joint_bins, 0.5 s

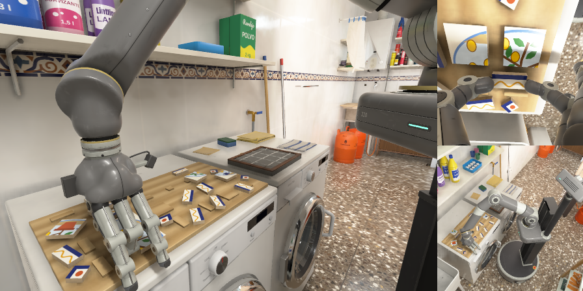R joints 13 55 24 94 -44 44 -126, 638 52 37, 0 1 -100, -79 61 0, 46, tips 0 -37 160, 30 107 170, 0 32 160, -30 107 170. Torso joints 875. Base. Camera 425 402 324, 5 -96 -27, -100 -4 -1

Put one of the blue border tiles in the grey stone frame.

128 125 129 128 129 134 126 51 128 128 128 128 121 131 128 128 128 128 121 131 128 128 128 128
